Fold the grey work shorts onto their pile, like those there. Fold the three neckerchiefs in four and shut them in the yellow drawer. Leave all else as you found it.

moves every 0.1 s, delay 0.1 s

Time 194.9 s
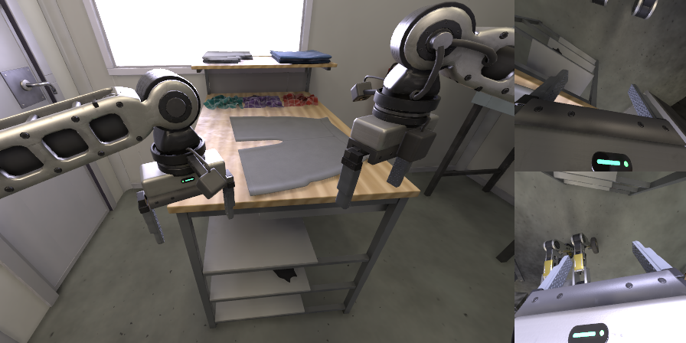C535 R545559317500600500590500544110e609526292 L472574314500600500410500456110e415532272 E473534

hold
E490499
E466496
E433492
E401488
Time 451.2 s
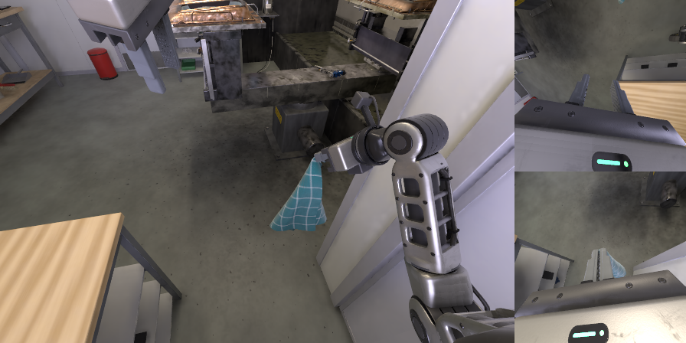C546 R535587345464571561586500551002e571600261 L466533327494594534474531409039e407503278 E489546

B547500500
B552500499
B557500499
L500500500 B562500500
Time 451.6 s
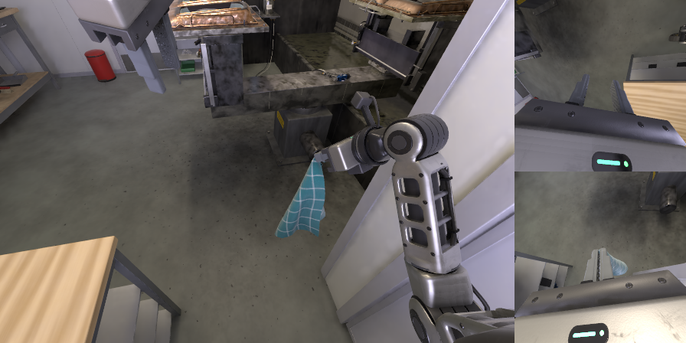C546 R535587345464571561586500551002e571600260 L466533327494594534474531409039e408503277 E489546

B566500500
B568500499
B570500499
B572500499
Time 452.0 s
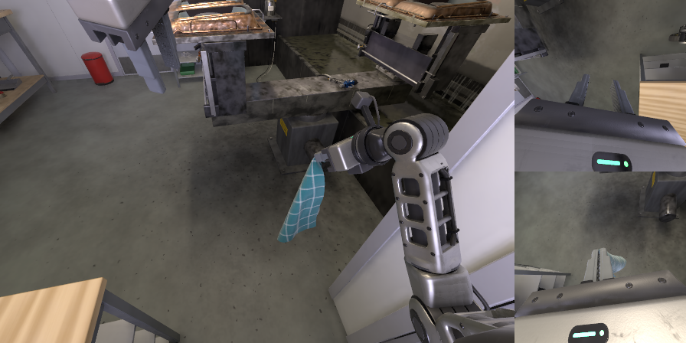C546 R535587345464571561586500551002e571600263 L466533327494594534474531409039e407503280 E489546

B574500500
B574500500
B573500499
B571500499
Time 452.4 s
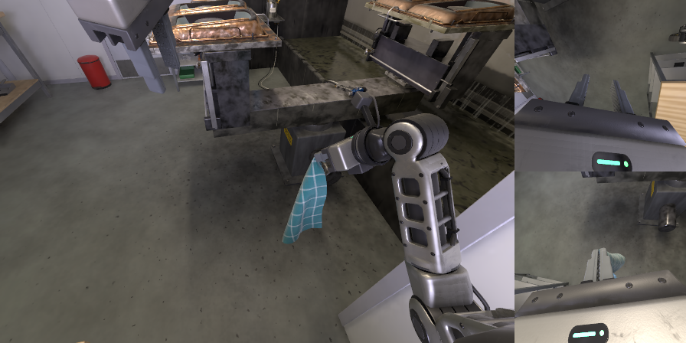C546 R535587344464571561586500551002e571600259 L466533327494594534474531408039e408503276 E489546

B569500499
B566500500
B563500500
B559500499
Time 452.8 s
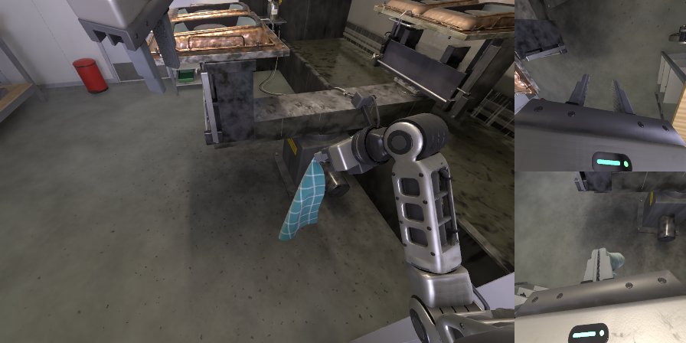C546 R535587344464571561586500551002e571600260 L466533327494594534474531408039e408503276 E489546

B555500499
B549500500
B543500500
B537500499
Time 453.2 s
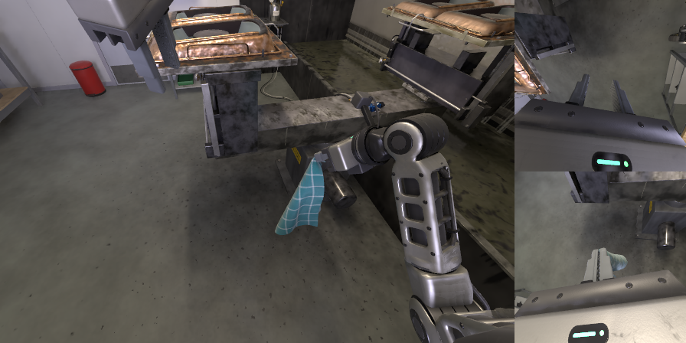C546 R535587344464571560586500551002e571600260 L466533327494594534474531408039e407503277 E489546

B531500499
B523500500
B516500500
R500499499 B509500500
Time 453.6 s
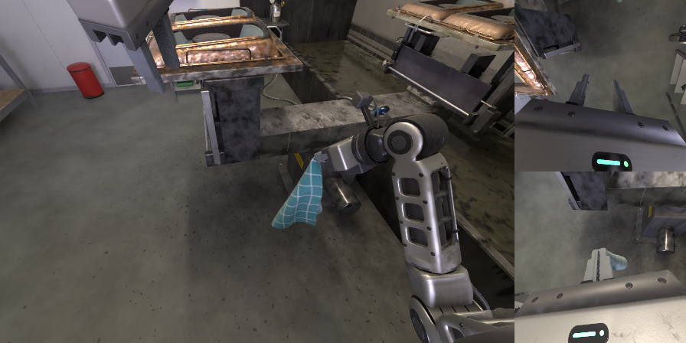C546 R535587344464571560586500551002e571599262 L466533327494594534474531408039e407503278 E489546

B504500501
B503500506
B506500512
B511500519
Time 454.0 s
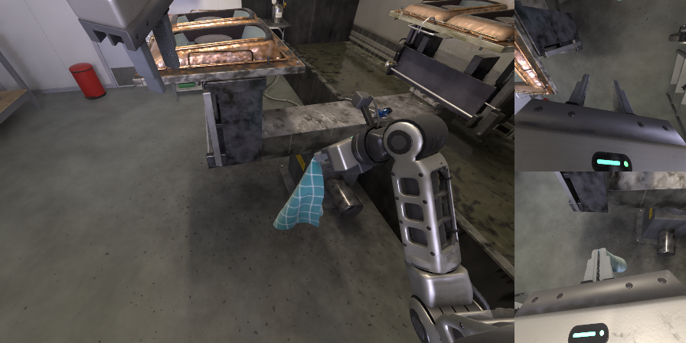C546 R535587345464571561586500551002e571600263 L466532327494594534474531409039e407503280 E489546

B516500525
B520500532
R499500501 L499500500 B523501538
B526501544
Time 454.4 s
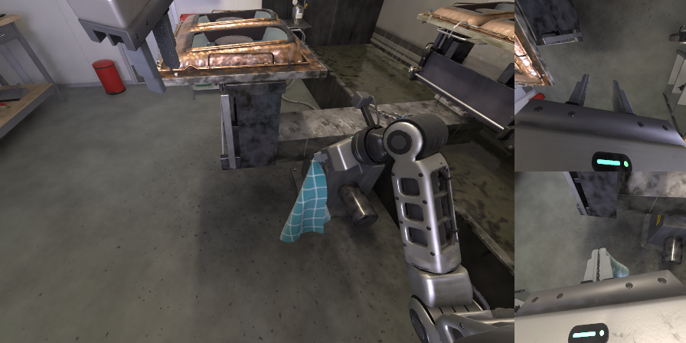C546 R535587345464571561586500551002e571600261 L466533327494594534474531409039e408503280 E489546

B529501550
B533502555
B536502560
R499500500500499500500 L498501501 B538502565
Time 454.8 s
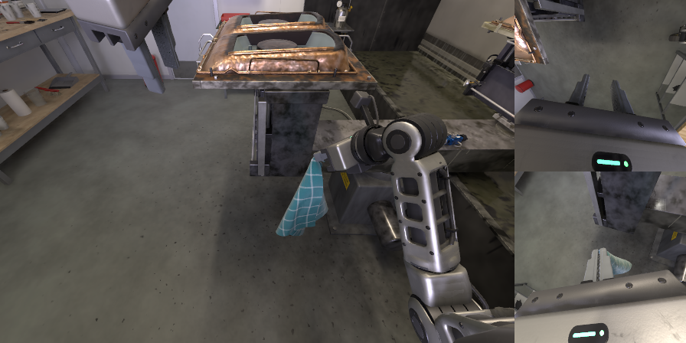C546 R535587345464571561586500551002e572600260 L466532326494594534474531409039e408503280 E489546

R499500500 B540503569
B543503573
B545503577
B547503580
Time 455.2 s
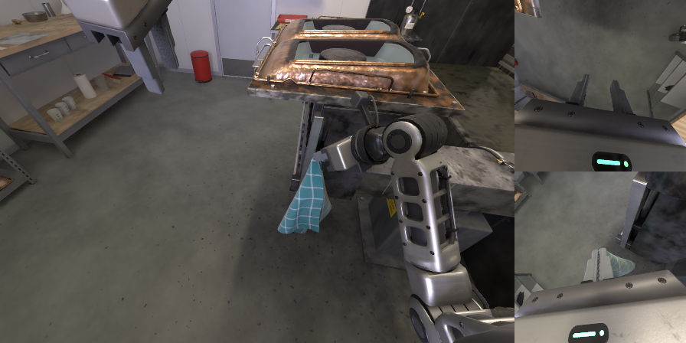C546 R535587345464571560586500552002e571599263 L466533327494594534474531409039e407503279 E489546

L500500499 B548504582
B549504583
B550504585
B551504586
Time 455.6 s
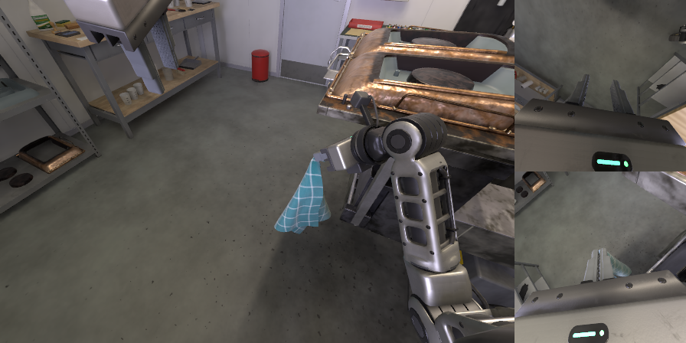C546 R535587345464571560586500552002e572599258 L466533326494594534474531408039e409503280 E489546

R499500500 B551504586
L499500500 B551504586
B550504586
B549504584
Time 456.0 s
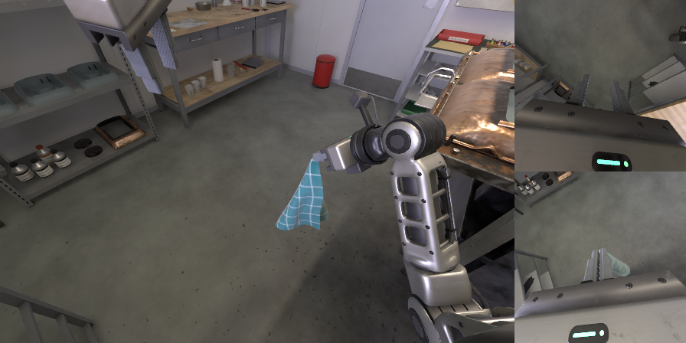C546 R535587345464571560586500552002e572599258 L466533326494594534474531409039e409503280 E489546

B548504582
B547503580
B546503577
B544503574
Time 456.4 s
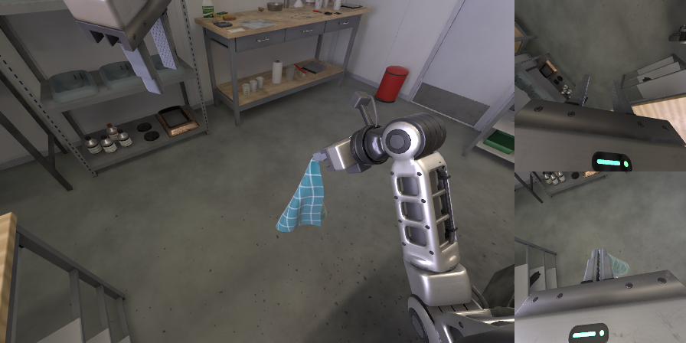C546 R535587345464571560586500552002e572599259 L466533326494594534474531408039e409503279 E489546

B541503570
R500499499 B538502566
R501499499 B536502561
B533502557
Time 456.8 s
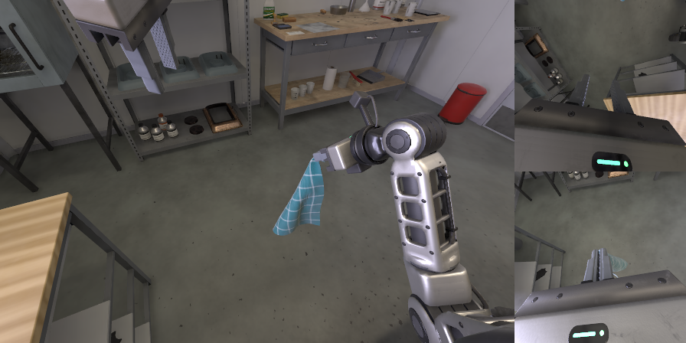C546 R535587345464571560586500552002e572599260 L466533326494594534474531409039e408503280 E489546

B530502551
B527501545
L501499499 B524501539
R501500499 B520500534
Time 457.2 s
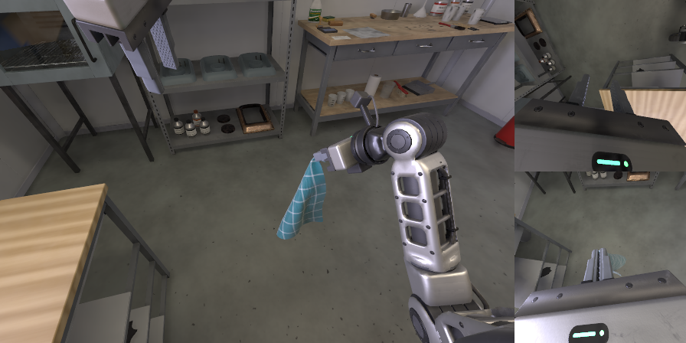C546 R535587345464571560586500552002e572599261 L466533326494594534474531409039e408503279 E489546

L501500500 B516500527
B511500520
B508500514
R501500500 B504500507
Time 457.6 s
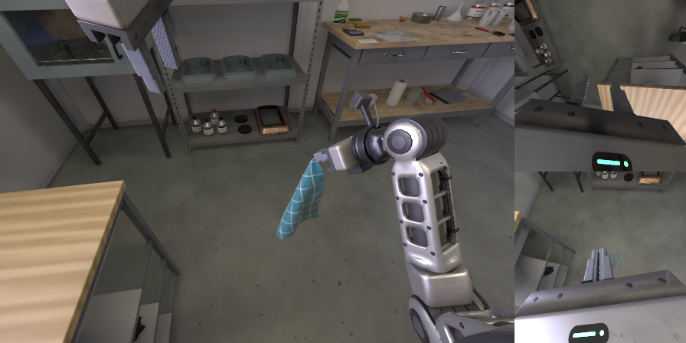C546 R535587345464571560586500552002e571599262 L466533326494594534474531408039e407503279 E489546

R501500500 L501500500 B503500502
B506500500
B513500500
B520500500
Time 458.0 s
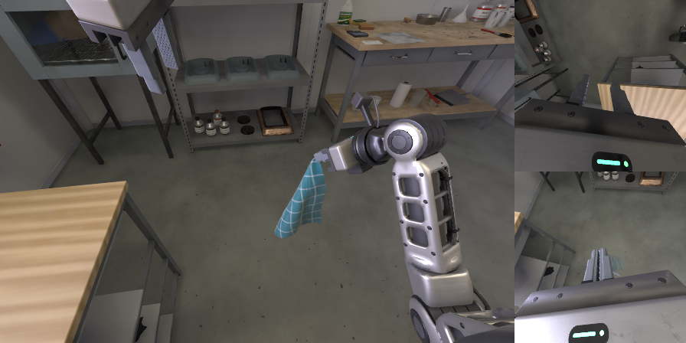C546 R535587345464571561586500552002e571600263 L466533327494594534474531409039e407503279 E489546

B526500500
B532500500
B538500500
B544500500
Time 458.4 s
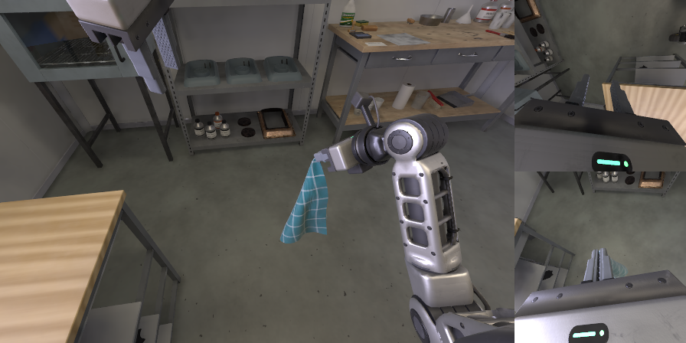C546 R535587345464571560586500552002e571600261 L466533327494594534474531409039e407503278 E489546

B549500500
B554500500
B558500500
B562500500
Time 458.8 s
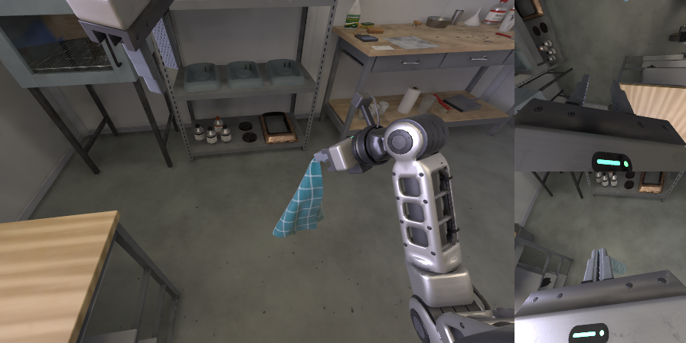C546 R535587345464571560586500552002e571600260 L466533327494594534474531409039e408503277 E489546

B566500501
B569500501
B571500500
B572500500
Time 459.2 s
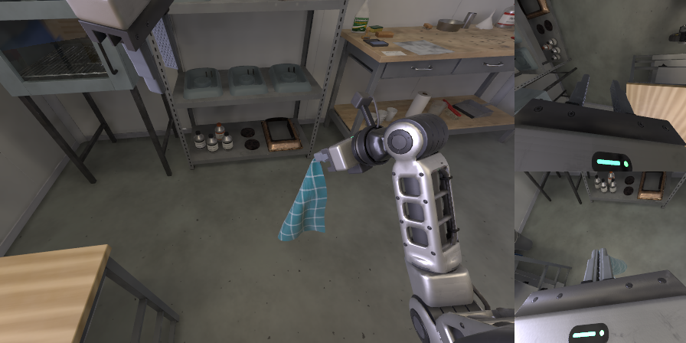C546 R535587345464571560586500552002e572599259 L466533327494594534474531409039e408503276 E489546

B573500500
B574500500
B575500500
B574500500
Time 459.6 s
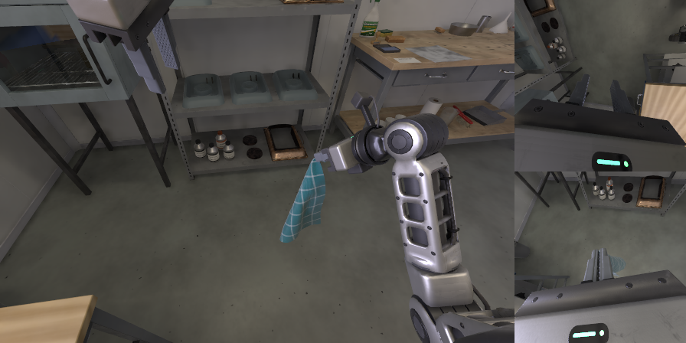C546 R535587345464571560586500552002e572599259 L466533327494594534474531409039e408503276 E489546

B573500500
B571500500
B569500500
B566500500
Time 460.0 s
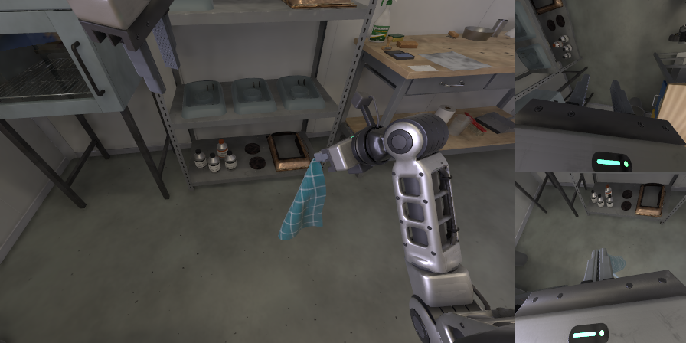C546 R535587345464571560586500552002e572599259 L466533327494594534474531408039e408503276 E489546

B563500501
B559500501
B554500500
B549500500
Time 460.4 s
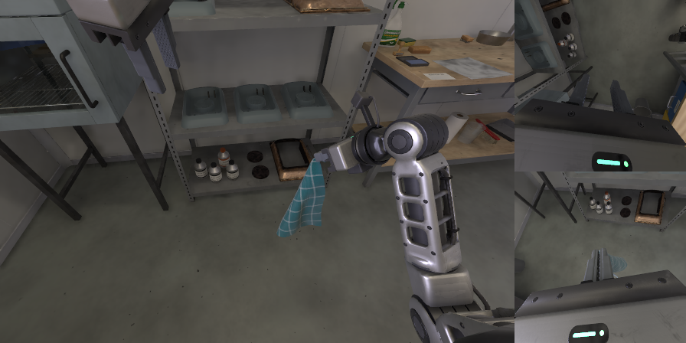C546 R535587345464571560586500552002e571599260 L466533327494594534474531408039e408503276 E489546

L500499499 B545500500
B540500500
B533500500
B527500500
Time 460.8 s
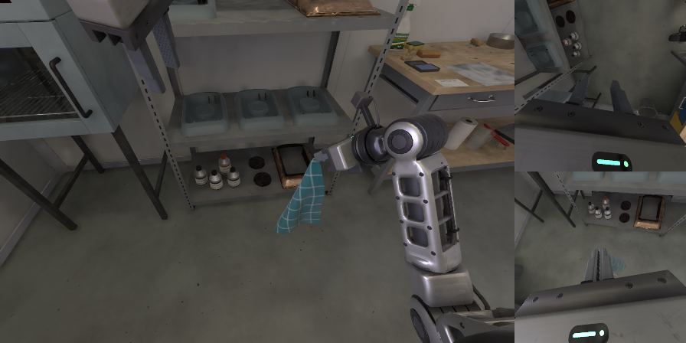C546 R535587345464571560586500552002e571599261 L466533327494594534474531408039e407503277 E489546

B521500500
B515500500
B508500500
B503500501
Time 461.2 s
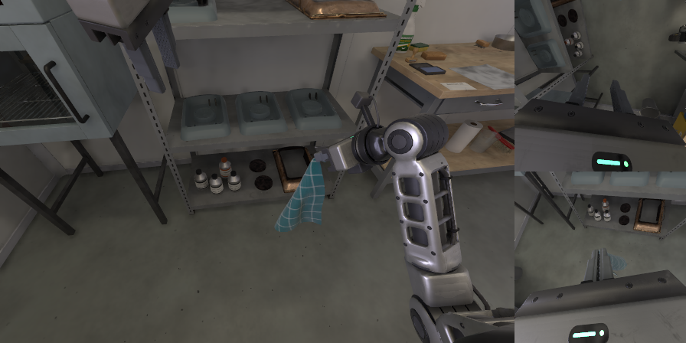C546 R535587345464571560586500552002e571599262 L466533327494594534474531408039e407503279 E489546

B503500506
B508500512
B514501519
B519501526
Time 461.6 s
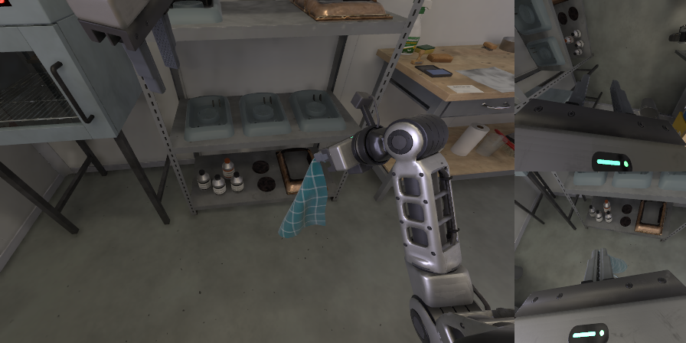C546 R535587345464571560586500552002e571600262 L466532327494594534474531409039e407503280 E489546

B523501533
R499500500 L499500500 B527501540
B531501546
R499500501 B535501551
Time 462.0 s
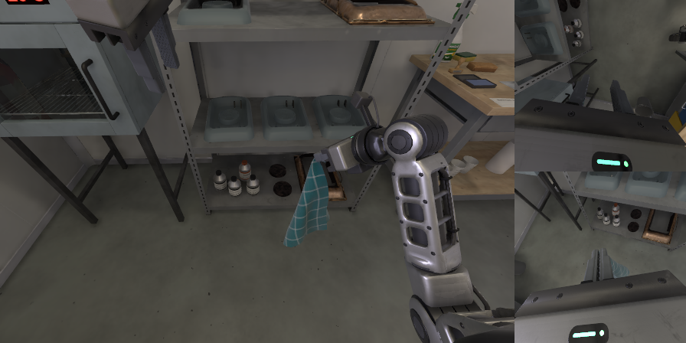C546 R535587345464571560586500552002e572600260 L466532327494594534474531409039e408503280 E489546

B539502556
B542502562
R499500500 B545503567
L499500500 B548503571
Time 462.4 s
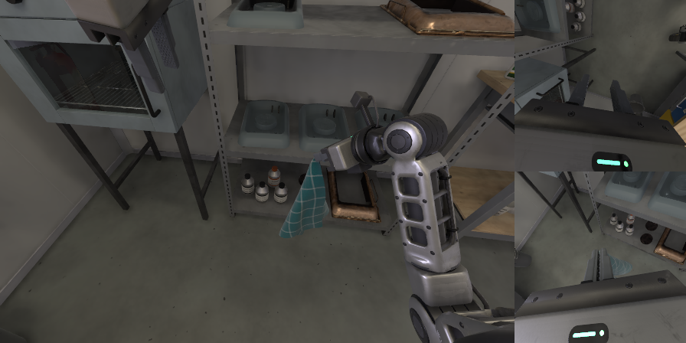C546 R535587345464571560586500552002e572599259 L466533327494594534474531409039e409503279 E489546

R499500500 B551504574
B553504578
B554504581
B556504583
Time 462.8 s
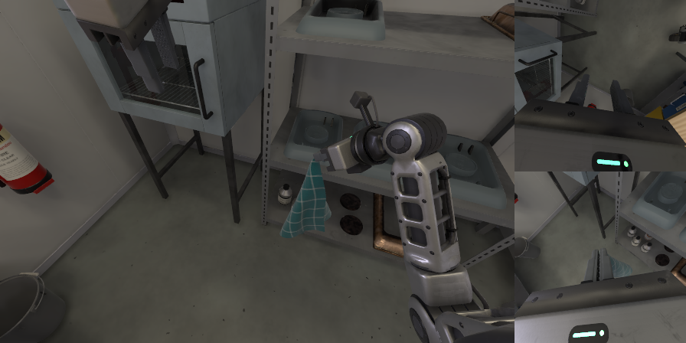C546 R535587345464571560586500552002e572599258 L466532327494594534474531408039e409503279 E489546

L499500499 B557504584
B558505586
B559505586
B559505586
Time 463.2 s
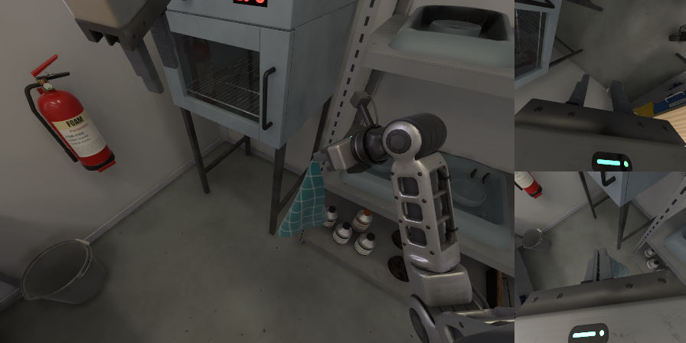C546 R535587345464571560586500552002e572599258 L466533326494594534474531408039e409503279 E489546

B558504585
B557504585
B556504583
B554505580
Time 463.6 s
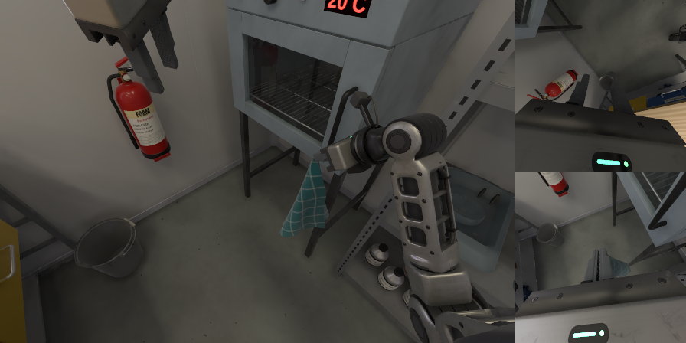C546 R535587345464571560586500552002e572599258 L466533326494594534474531409039e409503279 E489546

B552504577
B550504574
B548503570
B545503566
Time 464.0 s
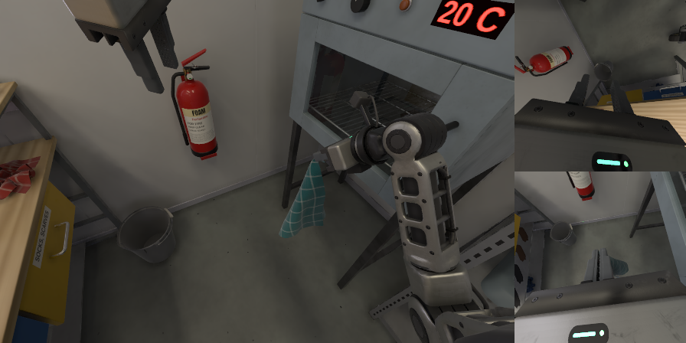C546 R535587345464571560586500552002e572599259 L466533326494594534474531408039e408503279 E489546

L500500500 B541502561
B537502556
B534501550
B530501544
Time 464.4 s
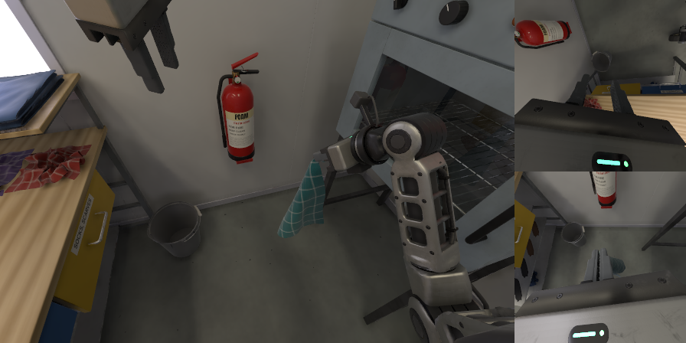C546 R535587345464571560586500552002e572599260 L466533326494594534474531408039e408503279 E489546

L501500500 B526501538
R501499499 B522501532
B517500526
B512500519
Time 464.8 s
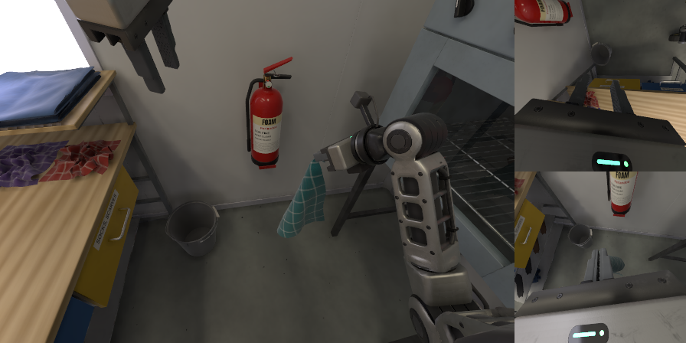C546 R535587345464571560586500552002e571599262 L466533327494594534474531408039e408503279 E489546

R501500499 B508500511
R501500499 L501500499
L501500500
hold
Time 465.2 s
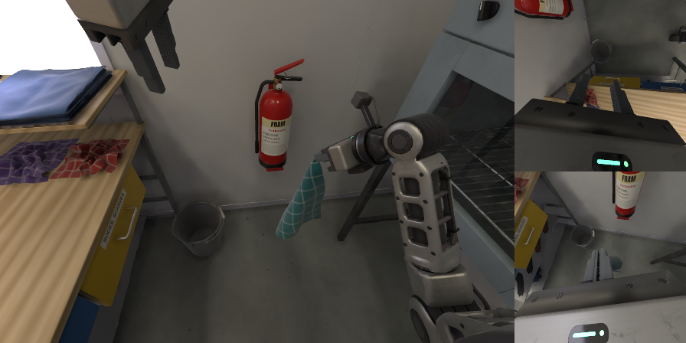C546 R535587345464571560586500552002e571599263 L466533327494594534474531408039e407503279 E489546

hold
hold
hold
hold
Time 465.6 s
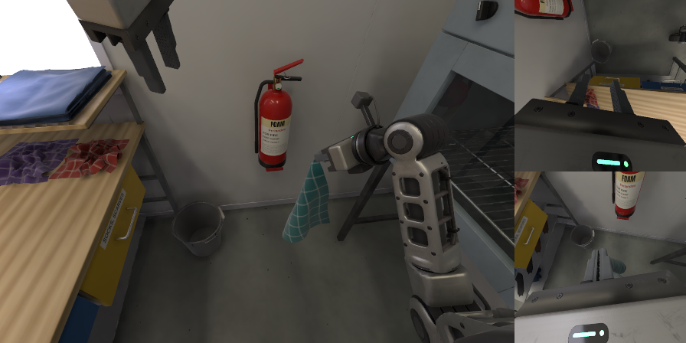C546 R535587345464571560586500552002e571599263 L466533327494594534474531408039e407503280 E489546

hold
E510499
E534496
E568491
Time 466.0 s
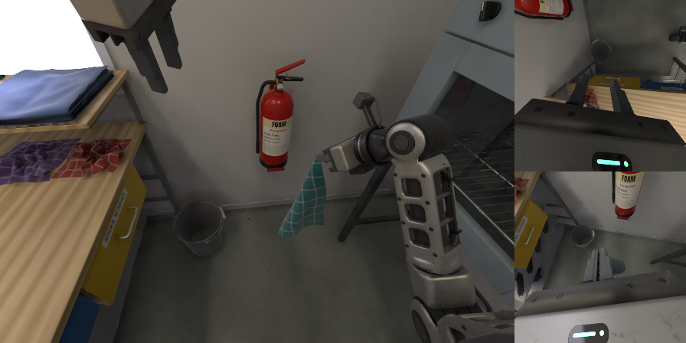C546 R538587344465571561587500550002e571600262 L468533327494594534473531409039e408503281 E490546

E601487
E622485
E627484
E614486
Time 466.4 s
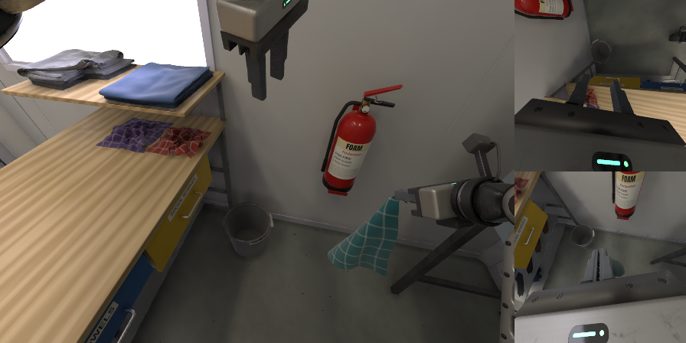C543 R581589318492571570599500511002e579601229 L510534330508594533438531428039e437504312 E513543

E585489
hold
hold
hold
